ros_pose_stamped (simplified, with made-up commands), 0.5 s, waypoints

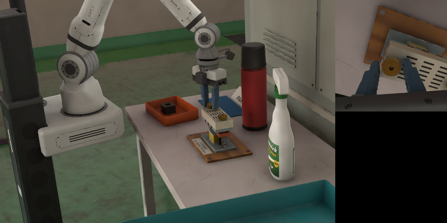R 383 -322 926, -1 0 -100, 21 -98 0, 34. Camera -471 -1783 1553, 40 84 -36, 89 -46 -8
pose: {position: {x: 0.3827, y: -0.3216, z: 0.9258}, orientation: {x: 0.994, y: 0.105, z: -0.003, w: 0.001}}
gripper: {position: 0.0339}

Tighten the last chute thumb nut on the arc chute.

pose: {position: {x: 0.3828, y: -0.3224, z: 0.9259}, orientation: {x: 0.822, y: 0.569, z: -0.004, w: -0.001}}
